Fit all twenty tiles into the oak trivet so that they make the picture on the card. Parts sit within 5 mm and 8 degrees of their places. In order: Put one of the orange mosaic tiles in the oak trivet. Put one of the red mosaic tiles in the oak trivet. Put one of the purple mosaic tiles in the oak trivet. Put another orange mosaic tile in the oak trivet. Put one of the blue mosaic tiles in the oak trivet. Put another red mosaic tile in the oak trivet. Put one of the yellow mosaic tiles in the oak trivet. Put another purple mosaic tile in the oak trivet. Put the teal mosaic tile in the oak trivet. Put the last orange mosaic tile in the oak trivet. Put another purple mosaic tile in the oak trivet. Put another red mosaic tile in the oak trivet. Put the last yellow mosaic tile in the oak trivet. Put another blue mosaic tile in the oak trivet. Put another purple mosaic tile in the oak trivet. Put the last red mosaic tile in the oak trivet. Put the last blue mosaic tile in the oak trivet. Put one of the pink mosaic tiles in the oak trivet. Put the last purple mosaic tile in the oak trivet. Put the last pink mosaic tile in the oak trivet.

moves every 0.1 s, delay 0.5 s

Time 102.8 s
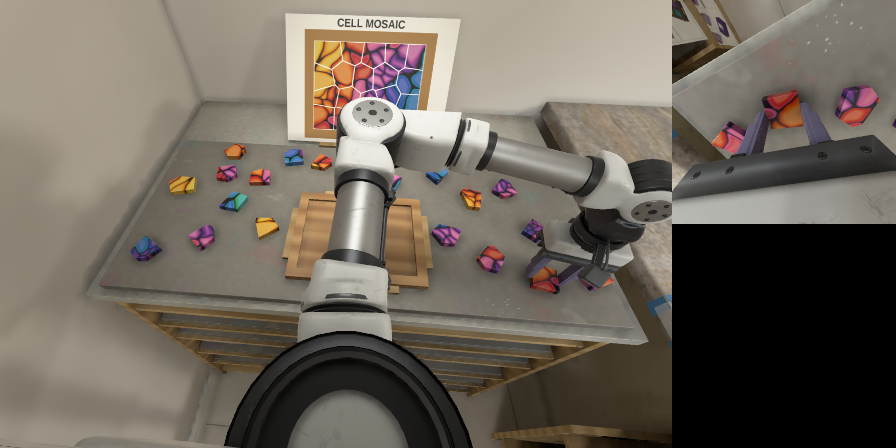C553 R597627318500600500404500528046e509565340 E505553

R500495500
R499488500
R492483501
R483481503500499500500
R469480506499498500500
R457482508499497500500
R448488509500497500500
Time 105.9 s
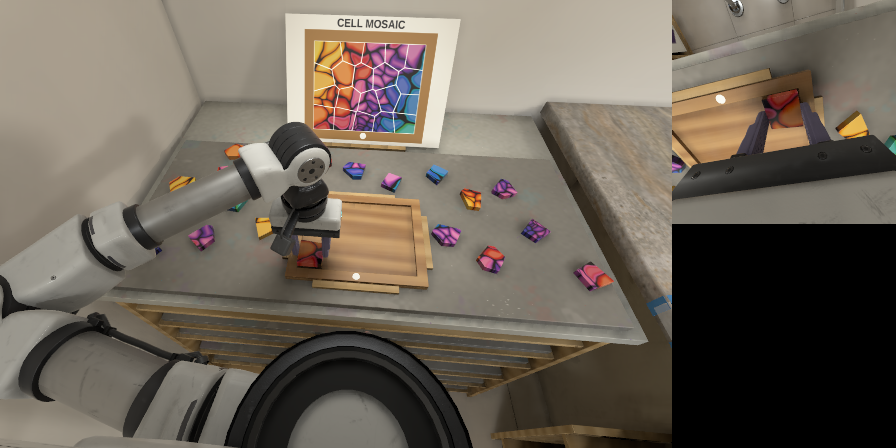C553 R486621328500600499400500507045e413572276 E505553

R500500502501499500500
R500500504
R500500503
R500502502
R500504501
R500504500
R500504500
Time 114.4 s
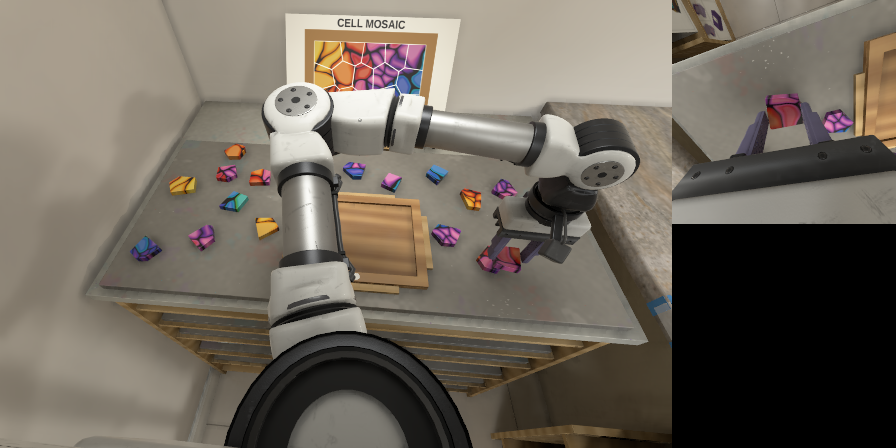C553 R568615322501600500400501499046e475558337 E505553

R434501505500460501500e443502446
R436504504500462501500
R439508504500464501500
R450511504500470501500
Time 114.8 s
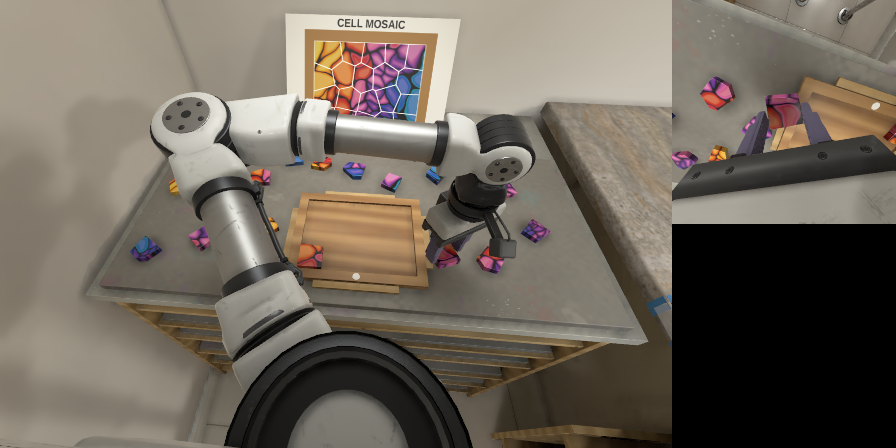C553 R543615324501600500414500450046e453556326 E505553

R462511503500477500500
R477508502500486500500
R488505501500493501500
R496503500
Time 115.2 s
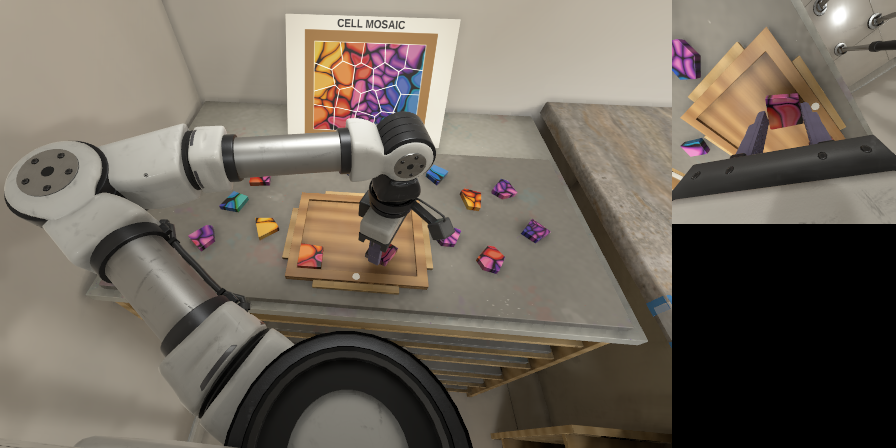C553 R515616326501600500456500410046e427557303 E505553

hold
hold
hold
hold
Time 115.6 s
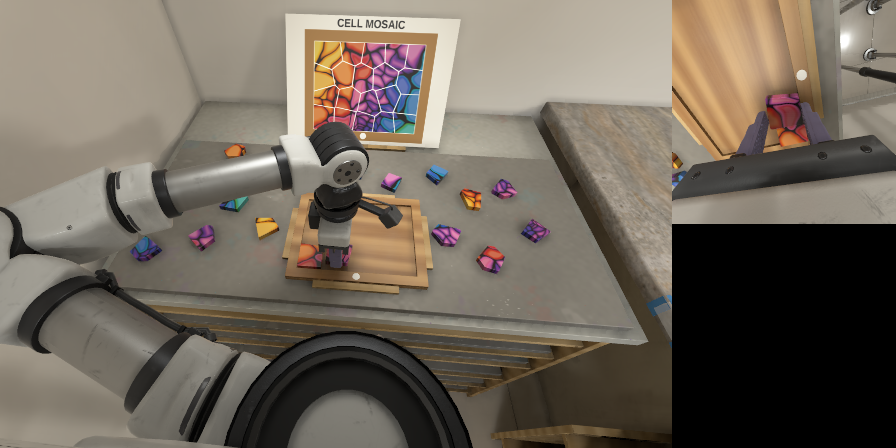C553 R498620328501600500492500400046e417559285 E505553

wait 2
R500501500
R500502500500501499500
R500504500
R499505500
R499505500
R498504500
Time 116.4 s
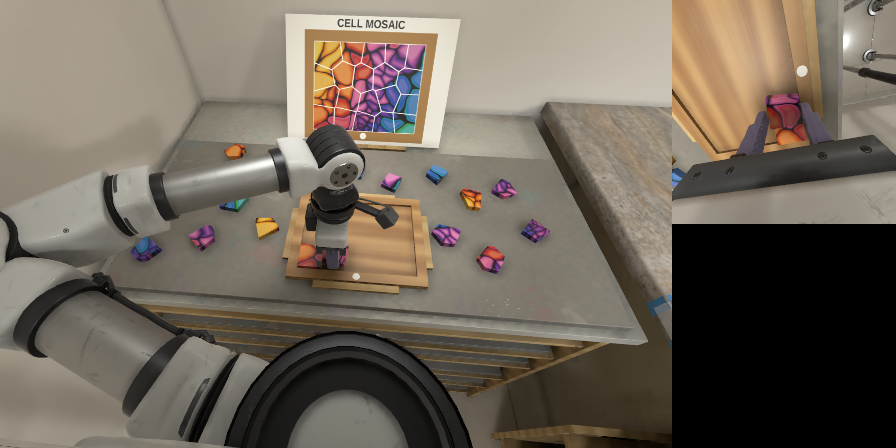C553 R497621327500600500493500400046e417559285 E505553

R499504500
R500505499
R500505499
R500503500500500500510
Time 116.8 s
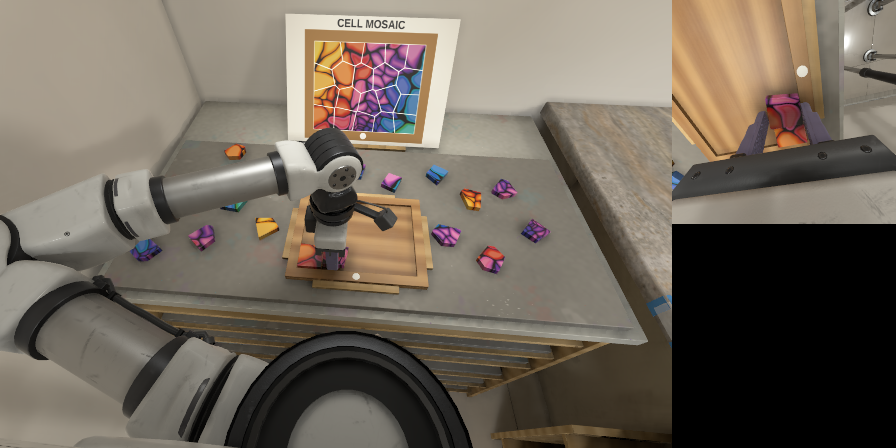C553 R497623328501600500492500400046e416561285 E505553

R500501500500500500507
hold
hold
hold
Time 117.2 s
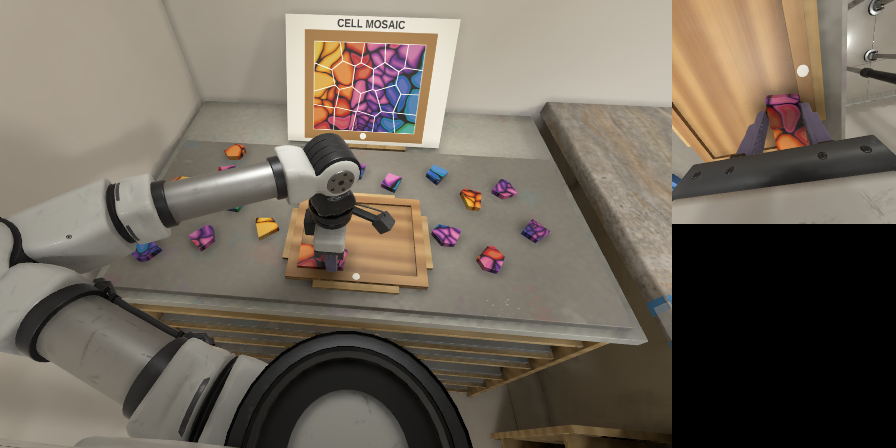C553 R496624327501600500492500400046e416561285 E505553

hold
hold
hold
R500495500
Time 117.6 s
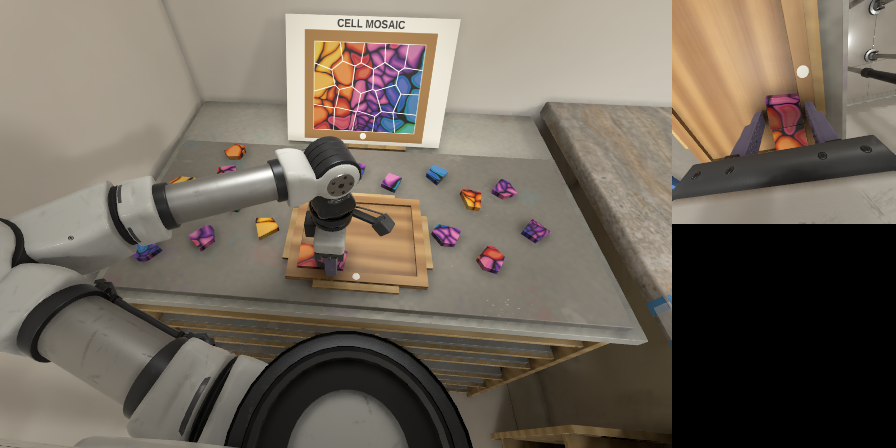C553 R496625327501600500492500400056e416562285 E505553

R501489500500500500505
R509484502500502500500
R519481504500504500500
R534483506500507500500
R547487508500509500500
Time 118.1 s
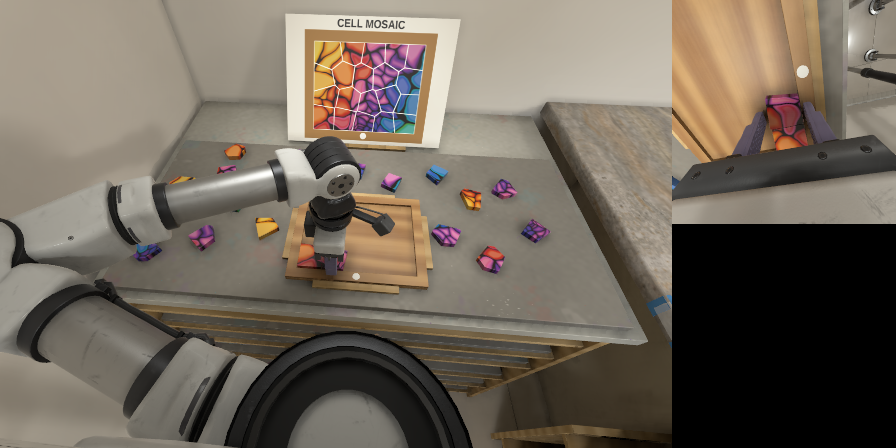C553 R497625327501600500492500400053e416562285 E505553

R557493510500511500500
R562498511500513500500
R564500510500513500500
R564500510500513500500
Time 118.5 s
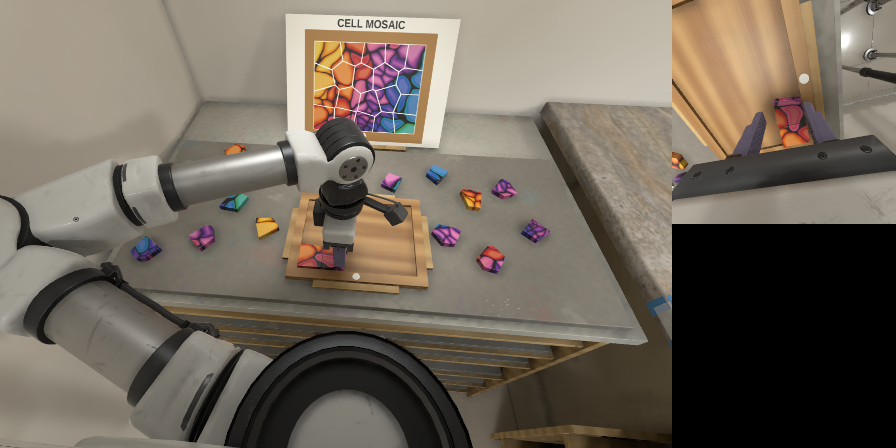C553 R505617329501600500486500401058e421557293 E505553

R564500511500513500500
R564500511500513499500
R564501511500513499500
R564501511501513499500
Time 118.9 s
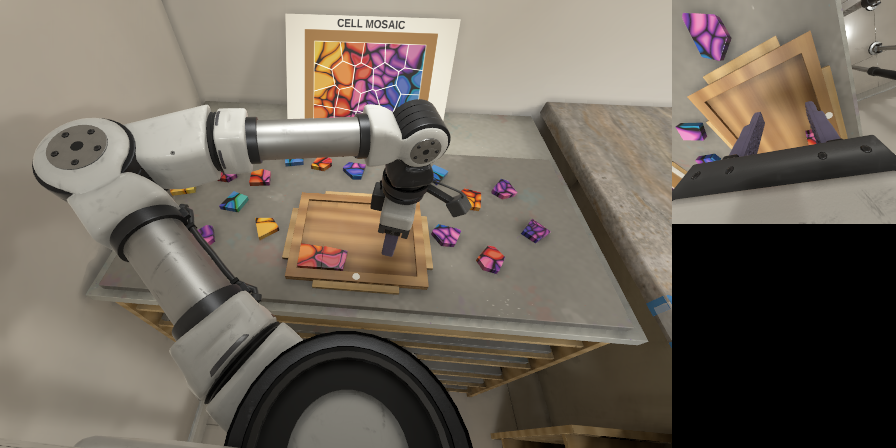C553 R531615333500600500468500405058e442554318 E505553

R564500512501513499500
R563501512500513499500
R562507511500512499500
R558513510501511500500
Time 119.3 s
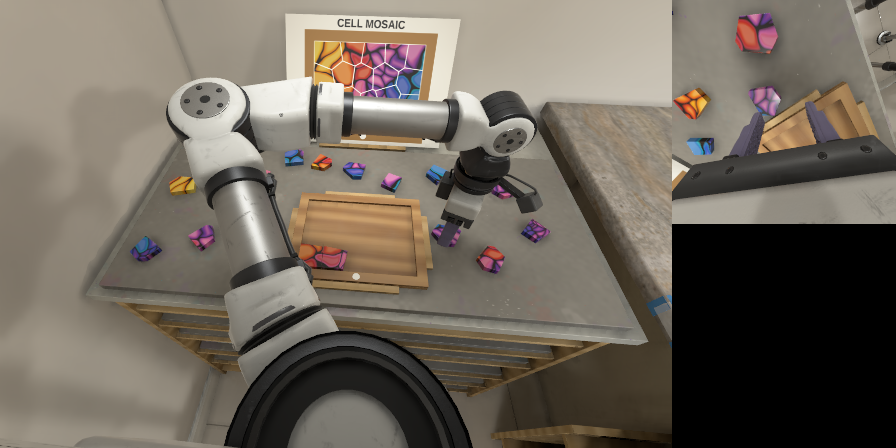C553 R555615337500600499452499412058e461553330 E505553

R548515509501510500500
R536513508500508499500
R522509506500505499500
R510507503
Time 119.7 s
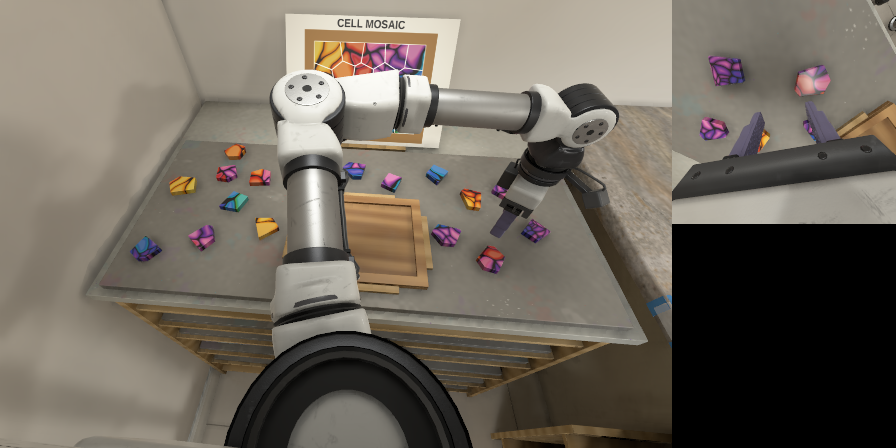C553 R583615342500600499436499423058e489555339 E505553

R504504502
R501501501
hold
hold
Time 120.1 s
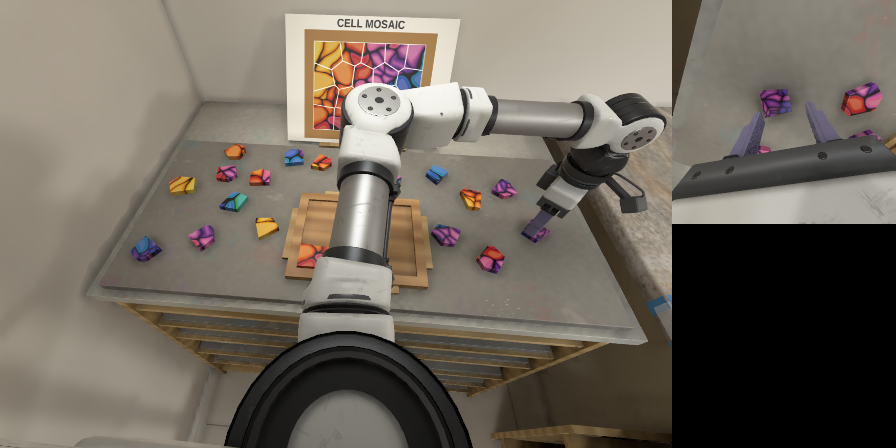C553 R602621345500600499427499432058e510559339 E505553

hold
hold
hold
R500504500
R501508500501501499500
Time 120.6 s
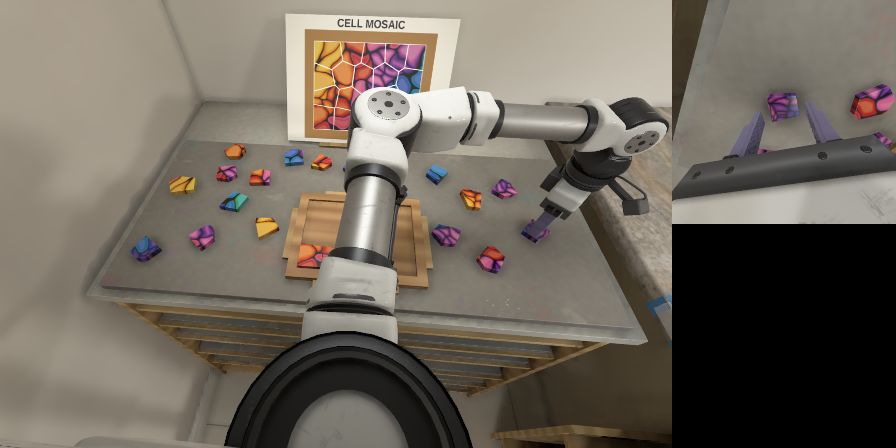C553 R604622345500600499426500433058e513561339 E505553

R501510500
R501509500
R500507500
R500504500500500500481
R499502500
hold
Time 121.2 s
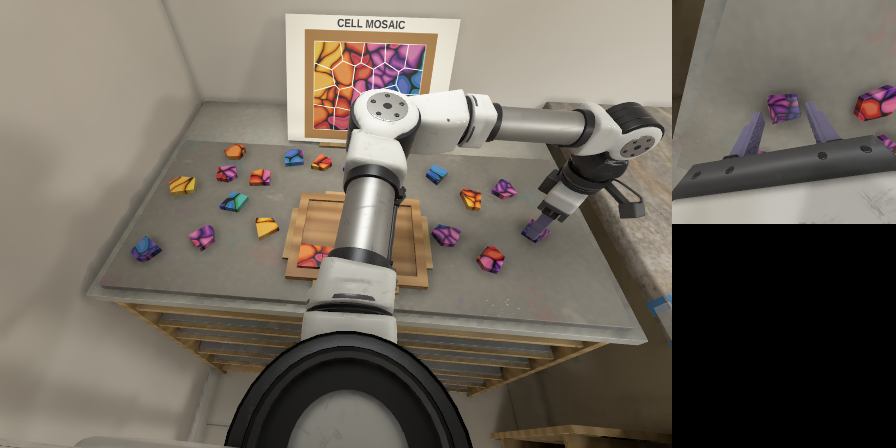C553 R604625345501600500425501433058e513562339 E505553

hold
R500500501
hold
R500500500
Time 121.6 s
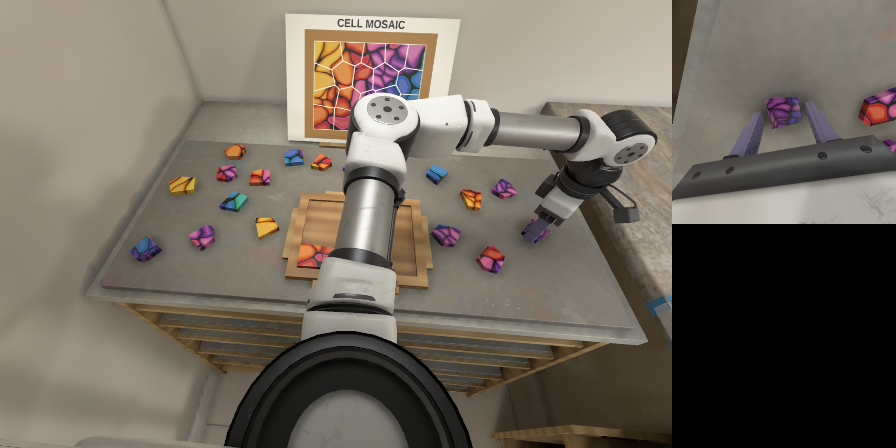C553 R604627345501600500425501433058e513563340 E505553

R500500500500500500495
hold
R500499500
R500494500
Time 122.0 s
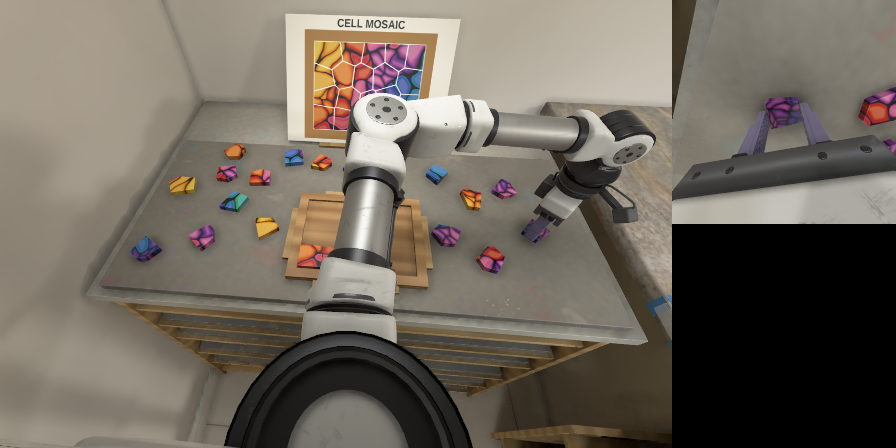C553 R604627345501600500425501433044e513563340 E505553

R499489500500499500500
R492484498500495500500
R483481496500489500500
R470480494500480500500
R458482491499472501500e459488500
R449488489499466500500
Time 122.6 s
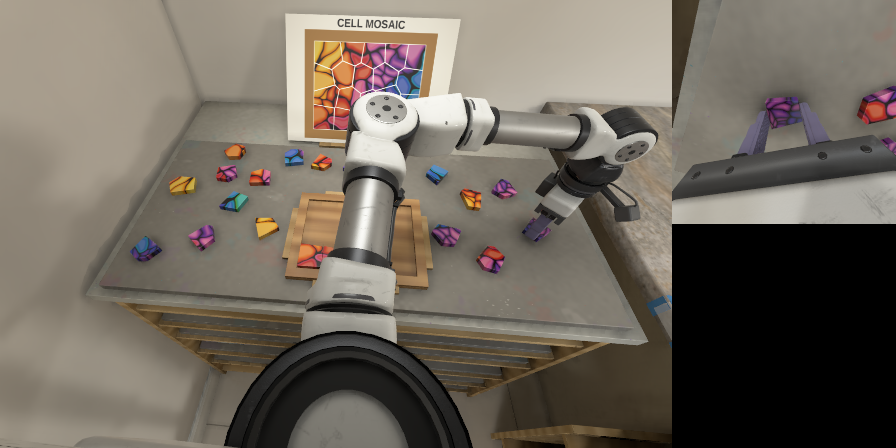C553 R604624345501600500426501433043e513562340 E505553

R444494489499462500500
R443498488499461501500
R443499487499461501500
R442500488499461501500
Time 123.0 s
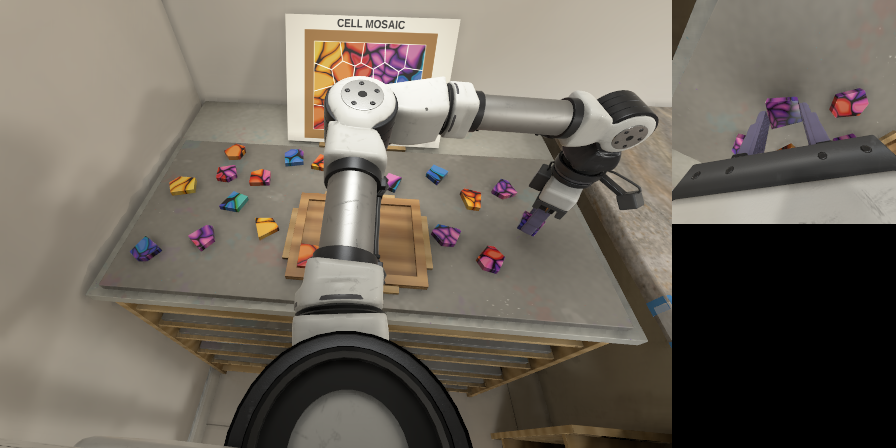C553 R592616343501600500447501415043e500556340 E505553

R442500488499461500500
R442501488499461500500
R443500488500461501500
R443500488500461501500
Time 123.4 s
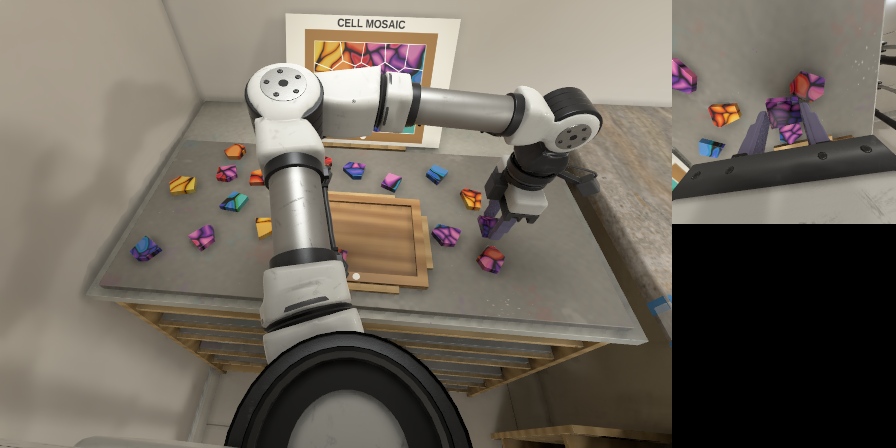C553 R567615338501600500502500400043e476551335 E505553

R443501488499461501500
R444504488499462500500e453496454
R447508489500464500500e458498452
R457511491500470501500e469498460
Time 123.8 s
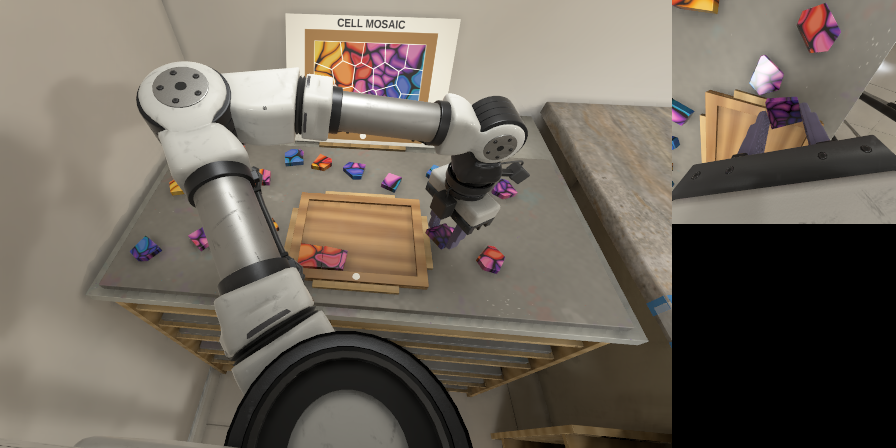C553 R545615333501600500551500414043e458547327 E505553

R468511493499478501500
R480508496500487501500
R489506498500493500500
R496503499
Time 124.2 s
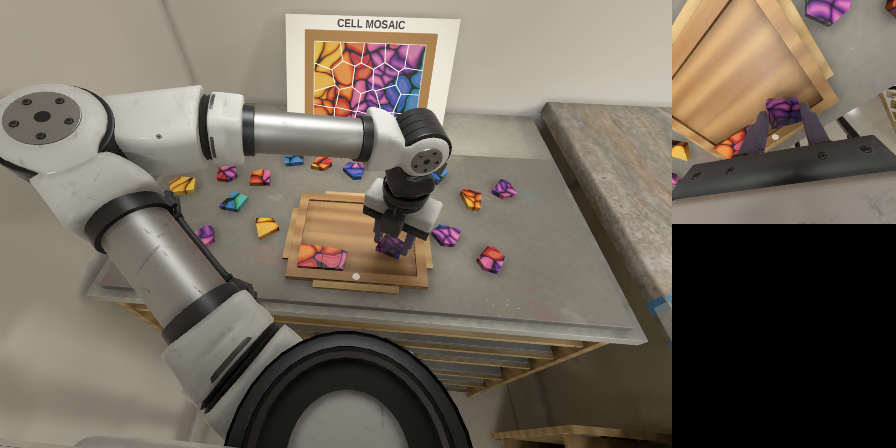C553 R521616328501600500590499456043e436543308 E505553

hold
hold
hold
hold
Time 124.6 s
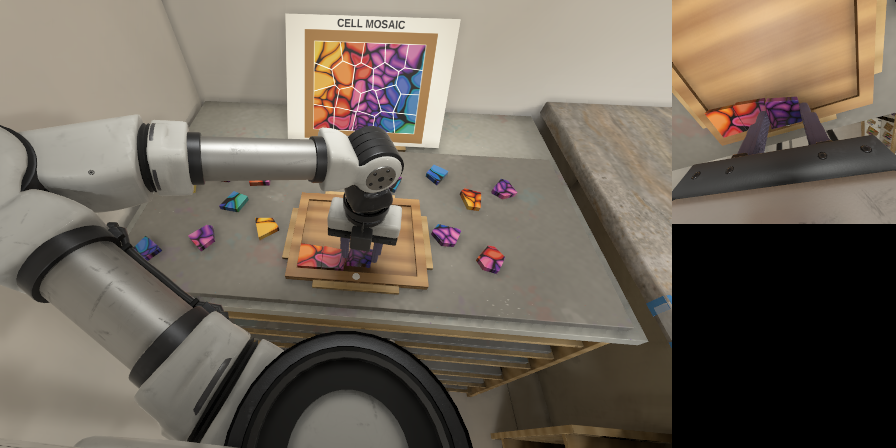C553 R509620325500600500599500483044e426543294 E505553

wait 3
R501502500
R501504500
R500505500
R499504500
R498504500
R498503500
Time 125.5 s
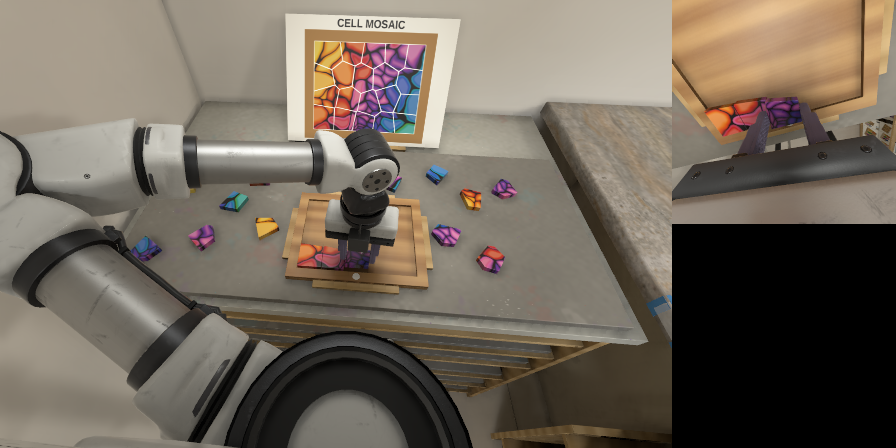C553 R508621325501600500599499485044e425543294 E505553

R499503500
R500502499
R500501499500500500510
R500500500500500500503
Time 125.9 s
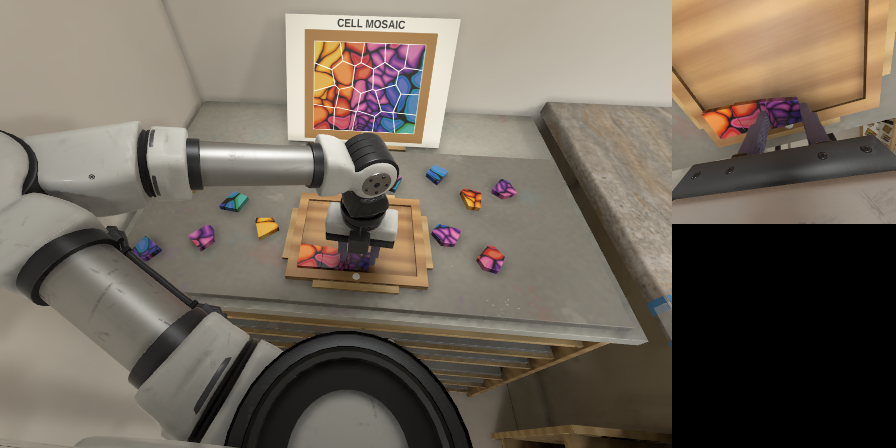C553 R508623325501600500599499485044e425544294 E505553

R500500500
hold
hold
hold
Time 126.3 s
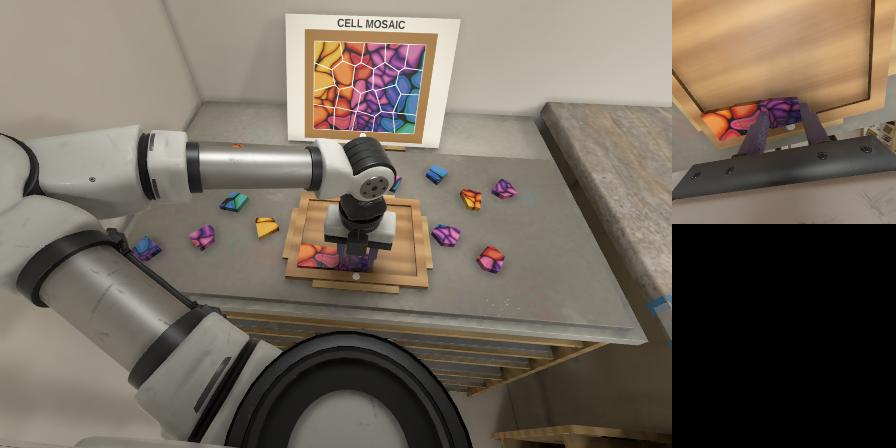C553 R508624325501600500599499485044e425545294 E505553

hold
hold
hold
R500495500
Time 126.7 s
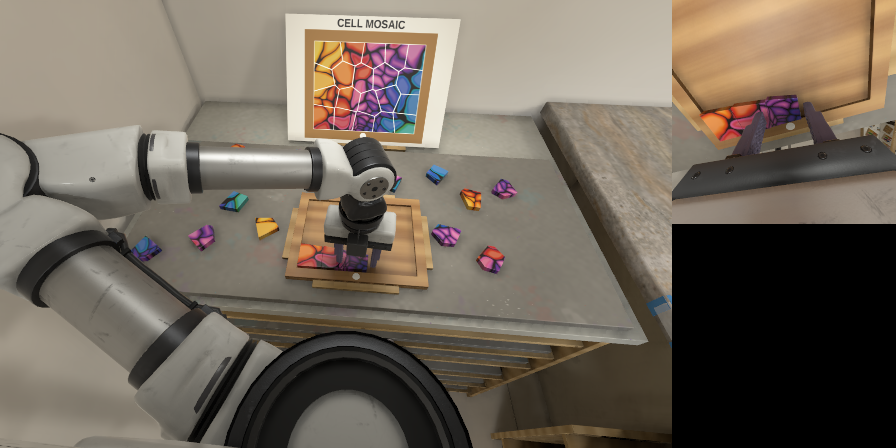C553 R508624325501600500599499485048e425545294 E505553

R501489501500499500521
R508483505500496500500e504498506
R516481510500491500500e510508519
R529486519500483500500e521504533
R540492526500477500500e535494542
R548496531500472500500e542503549
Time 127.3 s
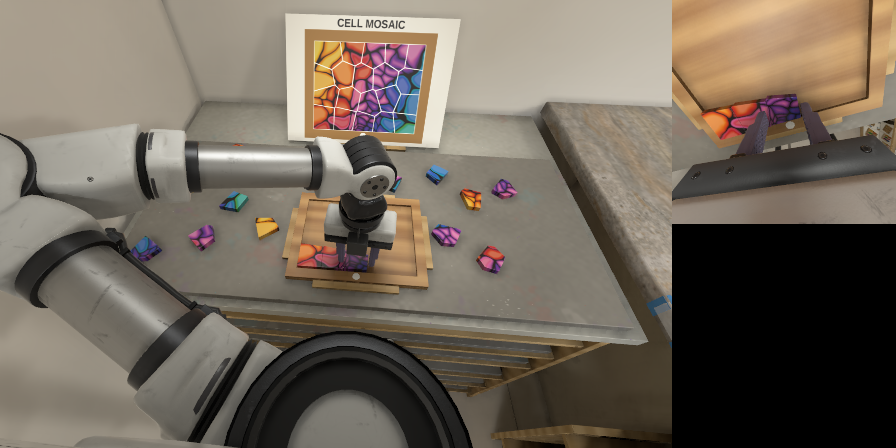C553 R508622325501600500599499485047e425544293 E505553

R553498533500469500500e548509550
R554500534500469500500e553503544
R555500534500469500500e554497536
R555500535500468500500
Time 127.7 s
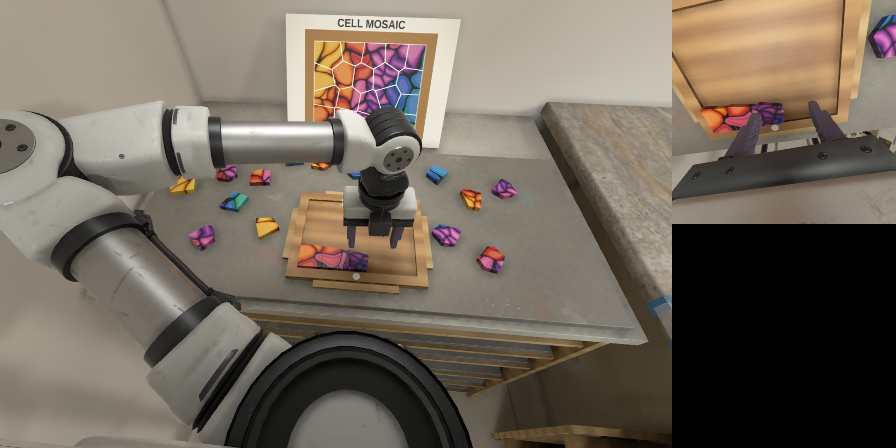C553 R517616331501600500600499504068e430545301 E505553

R554501535501468500500
R553507534501469500500
R550513532501471500500
R541514527501476500500
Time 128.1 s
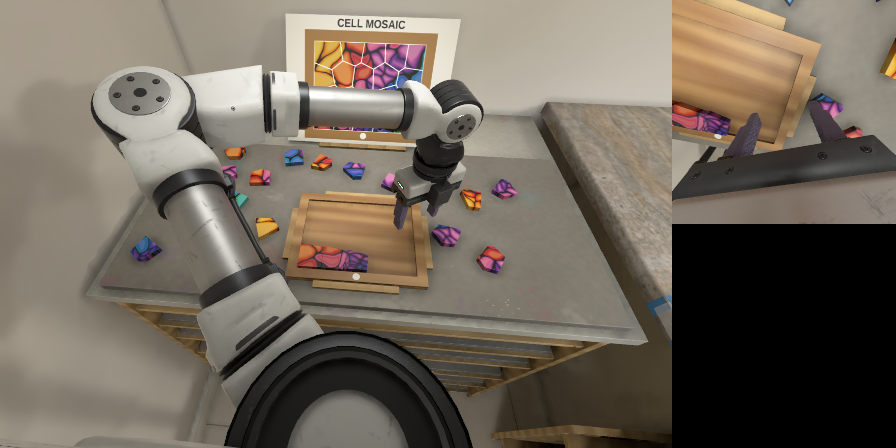C553 R540615345500600499588500547068e450546321 E505553

R531512520501482499500
R519509513501489499500
R509506507501494500500
R503503503
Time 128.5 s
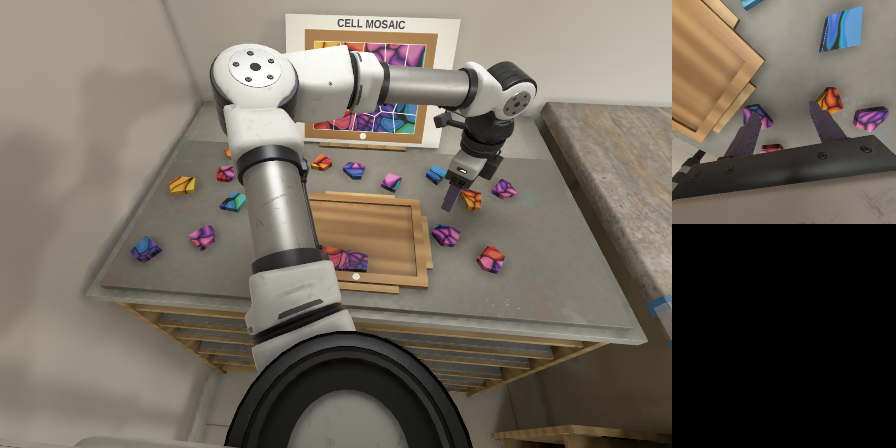C553 R563617360500600499557501582068e475545333 E505553

hold
hold
hold
hold
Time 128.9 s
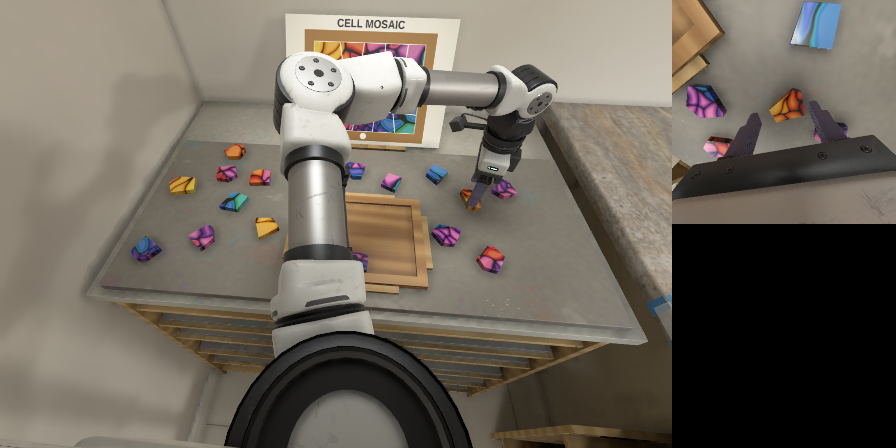C553 R575621368500600499536500593068e490549338 E505553

hold
hold
R500504499500500499500
R500508499
R499510500
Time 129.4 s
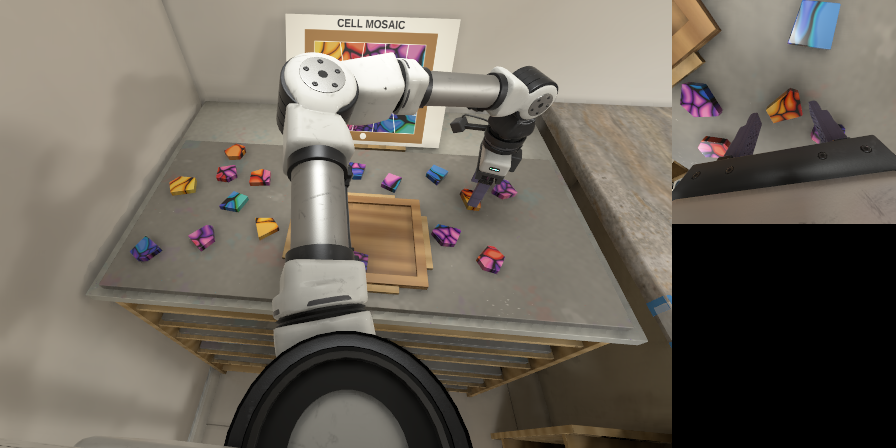C553 R576622368500600500535500594068e491550338 E505553

R499510500501500500500
R500507500
R500504500500500500481
R501501500
hold
R501500499
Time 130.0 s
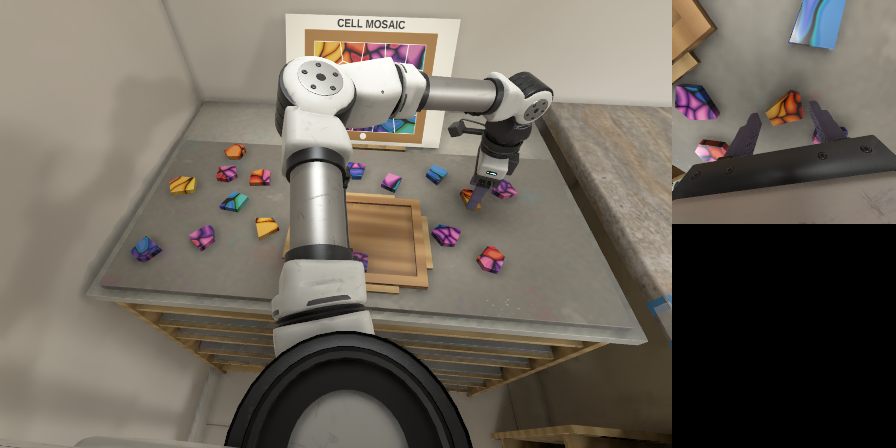C553 R575625368501600500535500594068e491551338 E505553

hold
hold
hold
hold
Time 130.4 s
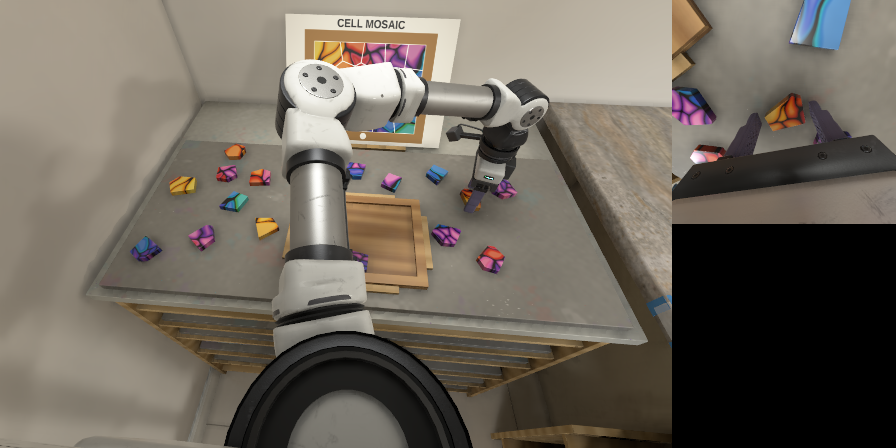C553 R575627368501600501535499594068e491552338 E505553

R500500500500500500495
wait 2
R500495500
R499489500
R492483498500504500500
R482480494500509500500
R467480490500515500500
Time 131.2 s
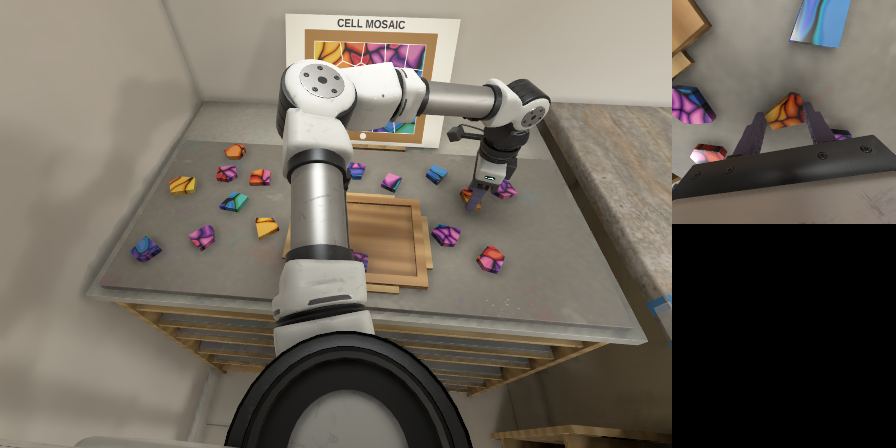C553 R576627368501600501535499594052e491552338 E505553

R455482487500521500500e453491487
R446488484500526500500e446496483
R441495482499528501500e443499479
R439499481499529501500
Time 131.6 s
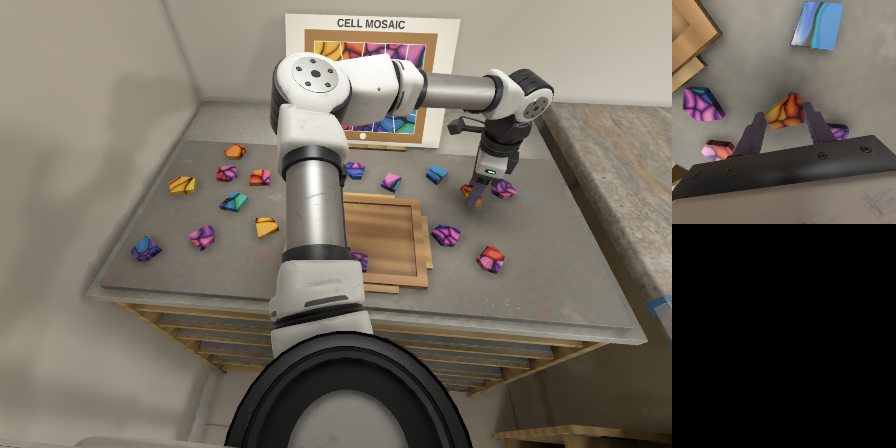C553 R573621367501600501539499592052e489549337 E505553

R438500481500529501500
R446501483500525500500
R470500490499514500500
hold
